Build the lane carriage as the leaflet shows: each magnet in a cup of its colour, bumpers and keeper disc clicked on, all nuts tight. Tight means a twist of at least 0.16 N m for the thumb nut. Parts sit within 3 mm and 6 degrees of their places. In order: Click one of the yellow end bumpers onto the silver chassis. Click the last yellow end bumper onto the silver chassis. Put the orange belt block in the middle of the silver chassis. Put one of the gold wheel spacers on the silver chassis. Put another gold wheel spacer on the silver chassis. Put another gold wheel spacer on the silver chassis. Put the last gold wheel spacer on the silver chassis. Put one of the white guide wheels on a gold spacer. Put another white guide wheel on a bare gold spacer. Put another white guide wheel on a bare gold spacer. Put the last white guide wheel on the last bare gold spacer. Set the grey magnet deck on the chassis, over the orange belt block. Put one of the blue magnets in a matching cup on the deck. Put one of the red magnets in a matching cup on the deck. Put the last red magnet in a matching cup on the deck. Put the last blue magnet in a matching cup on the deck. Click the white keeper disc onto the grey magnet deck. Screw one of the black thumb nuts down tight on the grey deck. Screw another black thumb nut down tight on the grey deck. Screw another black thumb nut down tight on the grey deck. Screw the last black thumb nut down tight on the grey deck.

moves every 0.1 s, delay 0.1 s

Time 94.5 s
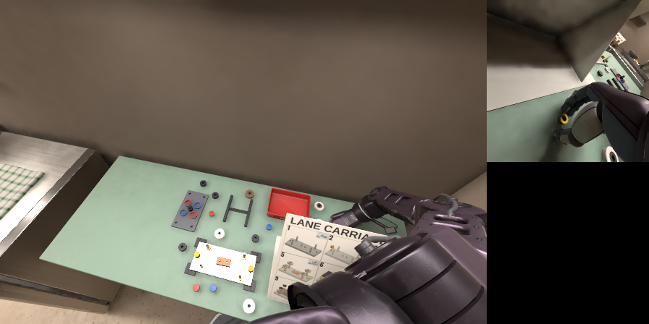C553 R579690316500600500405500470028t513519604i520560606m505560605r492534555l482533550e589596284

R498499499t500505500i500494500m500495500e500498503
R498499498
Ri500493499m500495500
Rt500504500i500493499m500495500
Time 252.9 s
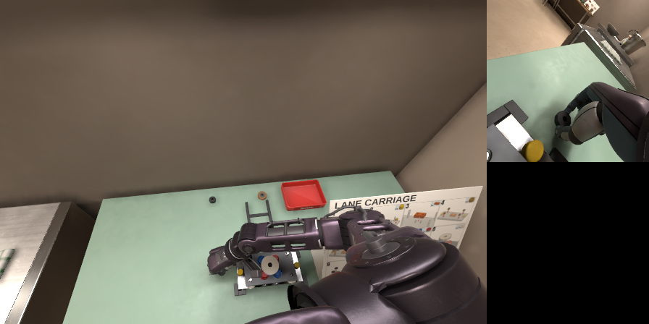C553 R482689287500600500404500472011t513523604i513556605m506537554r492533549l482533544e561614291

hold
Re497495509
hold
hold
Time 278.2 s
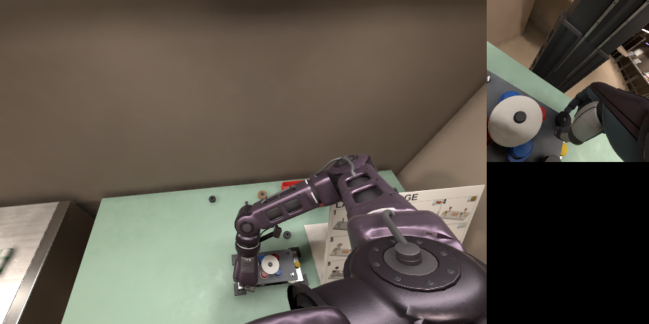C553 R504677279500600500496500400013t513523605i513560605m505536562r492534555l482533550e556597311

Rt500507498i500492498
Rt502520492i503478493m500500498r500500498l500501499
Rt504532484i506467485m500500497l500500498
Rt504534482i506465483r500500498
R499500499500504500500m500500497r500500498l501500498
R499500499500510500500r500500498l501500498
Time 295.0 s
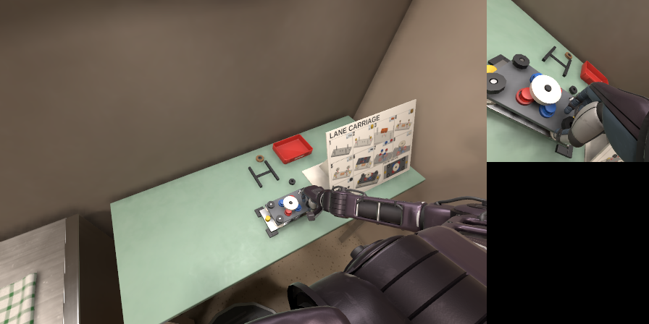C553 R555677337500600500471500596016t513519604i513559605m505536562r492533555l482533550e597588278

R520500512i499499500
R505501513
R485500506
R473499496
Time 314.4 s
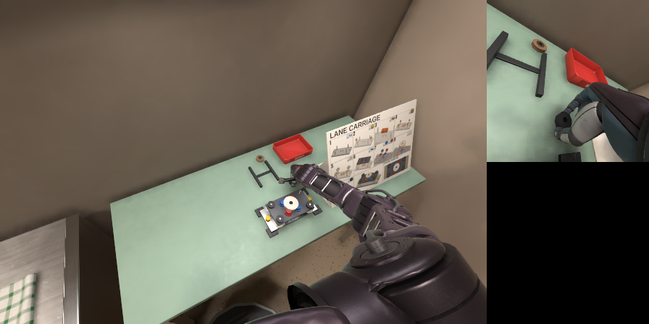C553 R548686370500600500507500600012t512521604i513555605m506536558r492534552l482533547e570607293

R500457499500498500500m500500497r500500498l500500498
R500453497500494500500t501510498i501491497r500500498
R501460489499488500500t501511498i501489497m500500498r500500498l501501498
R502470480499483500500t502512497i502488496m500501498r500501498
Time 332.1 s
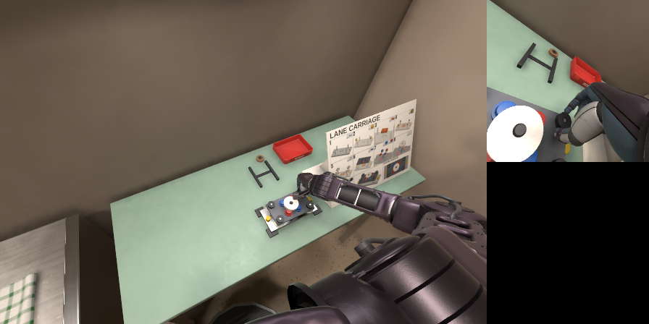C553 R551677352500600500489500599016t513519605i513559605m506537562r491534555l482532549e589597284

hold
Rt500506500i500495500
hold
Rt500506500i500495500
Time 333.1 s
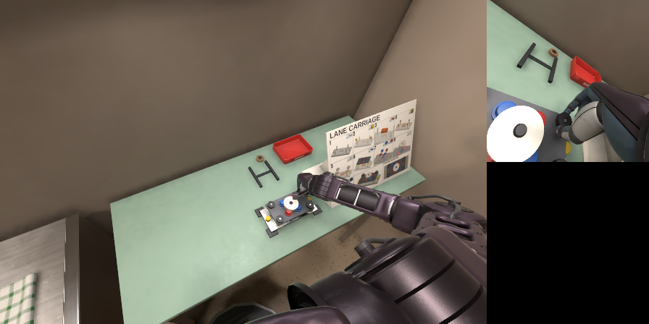C553 R551677352500600500493500600009t511524604i513555605m506537559r491534553l482533548e588597284

R499500500500517500500m500500497r500500498
R500500500500518500500r500500498l500501498
R500500500500518500500
R500500500500518499500t510536481m500500498r500500498l500501498
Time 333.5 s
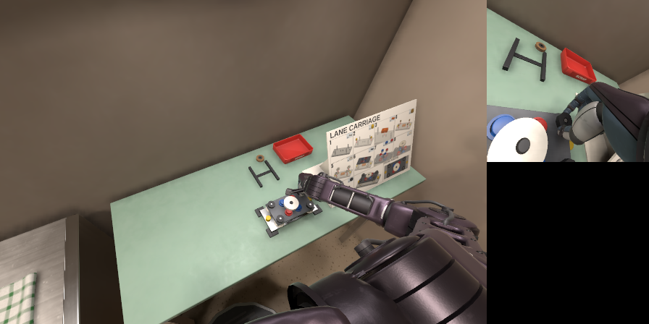C553 R551677352500600500513500599009t509524604i513555605m506537556r492534551l482534545e586601283

R500500500500518499500
R500500499500518499500
R500500499500518500500t512536481m500501498r500501498l500501499
R501500499500515500500
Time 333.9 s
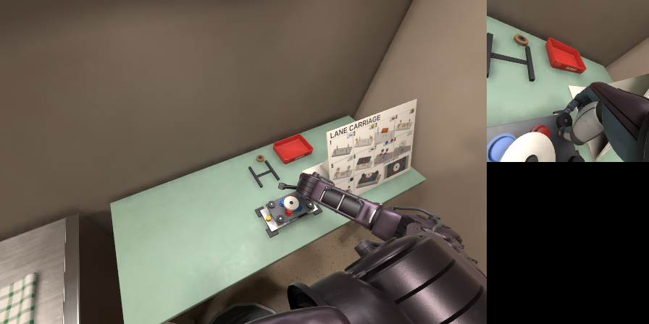C553 R551677352500600500539500592009t507524604i514555605m506537554r492534549l482535544e581607281

R501500499500511500500t515536481
R501500498500508499500
R501500498500507499500
R501500498500507500500t517537480r500501499
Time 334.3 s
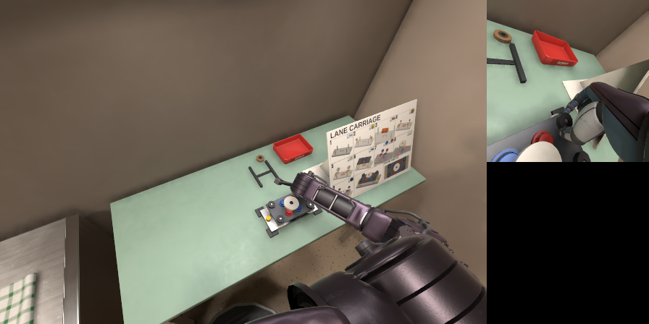C553 R551677352500600500552500585009t506524604i514555605m506538553r492535547l481536543e578610281

R501500498500506500500
R500499499500498500500
hold
Rt505534482r500501500
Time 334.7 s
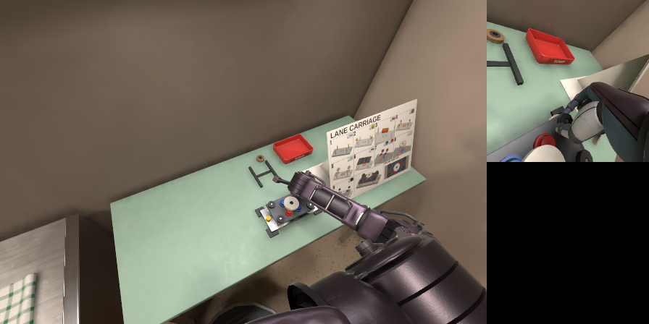C553 R551677352500600501554500584007t517526604i514554605m506538553r492536547l481536543e578610281

hold
hold
R500499499500500500500
hold
R500499498
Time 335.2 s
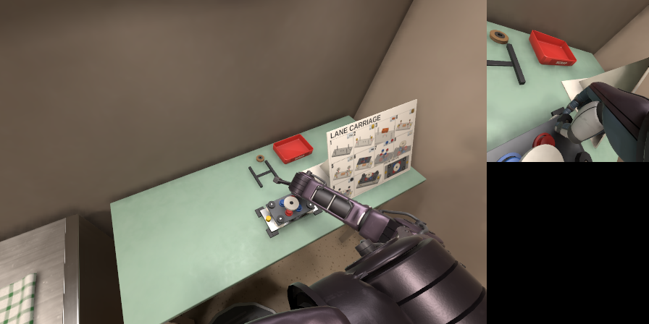C553 R550677353499600501553500585007t516526604i514554605m506538553r492536547l481536543e578610281

hold
Rt503523490i503477490
R501499498t501506499i501494499
R501499498500499499500t500498500i499501500
Rt499497500i498503500
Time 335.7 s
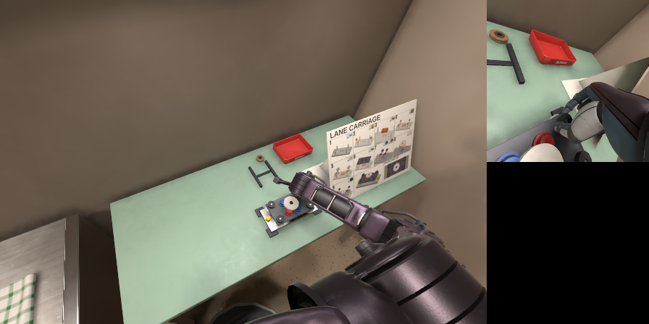C553 R550677352500600501553500585009t517525604i516555606m506538553r492536547l481536543e578610281

R500499498t499493499i499506499m500500501r500500501l500500501
R500497498t497486500i498513500m500499505r500499504l500498502
R499492499t497489500i498514499r500499503l501498505
R499485500499501500500t497494501i499505500m500500505r500498505l500499503
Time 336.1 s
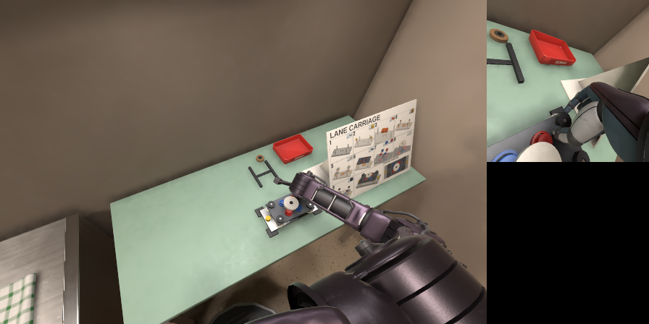C553 R551677352500600501552499585020t516517604i514562605m506537554r492536548l481535544e578610281

R498477500499500500500i500499500m500500505r500500503l501498503
R499469500500494500500t499501500r500500503l501499502
R499465499500488500500m500500503r500500502l501499502
R499463499500484500500
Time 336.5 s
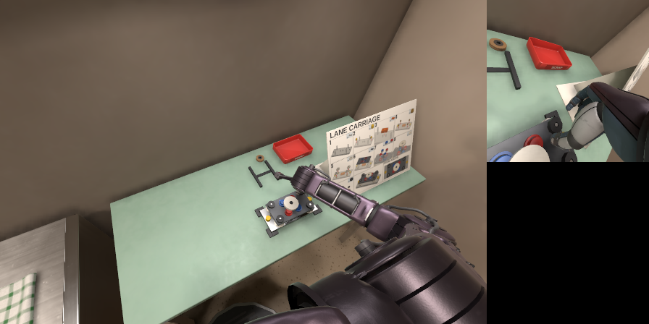C553 R551666352500600500548500588028t513512605i513567605m506537561r492535553l482532548e584603282

R499464499499483500500l500500501
R499464500499483500500r500499501
R499465500500483500500e521460507
R499468500500485500500e518461507
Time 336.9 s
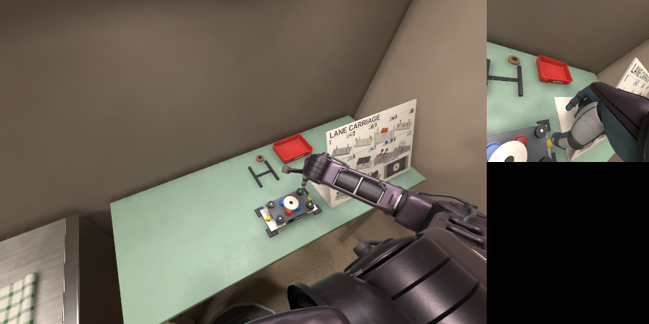C553 R550652352501600500527500596027t513512604i513567605m506537562r492534555l482532550e593590284

R499474500500488500500e514466506
R499485500499493500500
R499494500
hold
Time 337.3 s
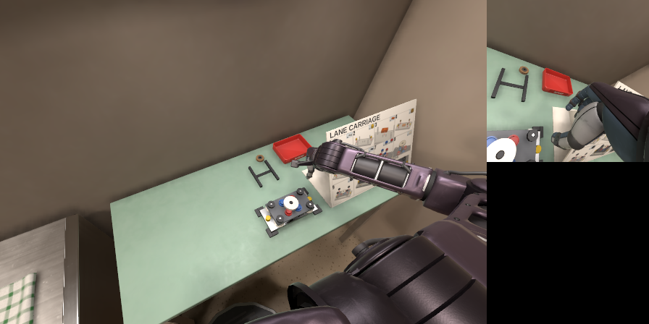C553 R550643352501600500513500599027t513512604i513567605m506537562r492534555l482532550e597581286

hold
hold
hold
hold
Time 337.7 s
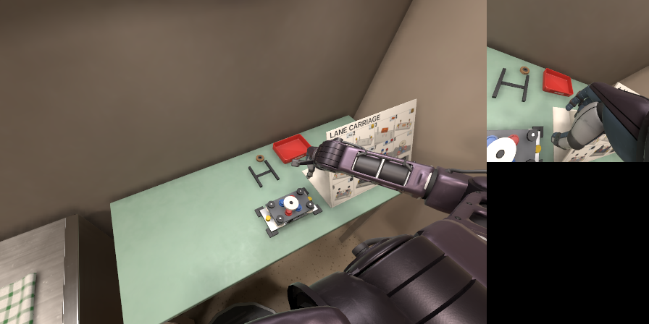C553 R550643352501600500513500599027t513512604i513567605m506537562r492534555l482532550e597580286

hold
hold
hold
hold
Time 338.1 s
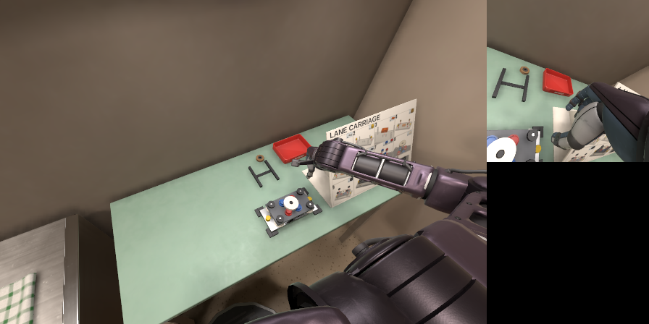C553 R550643352501600500513500599027t513512604i513567605m506537562r492534555l482532550e597581286

done
